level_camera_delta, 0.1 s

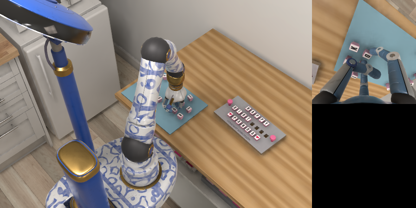R 23 1469 1209, 0 100 -1, -65 1 76, 35, tips 0 29 102, 21 12 146, -21 12 146. Base. Camera 1513, -3 76 65, 100 5 0

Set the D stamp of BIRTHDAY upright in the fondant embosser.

R500504500500500500501t500499499i501500500m499500500 B500500500
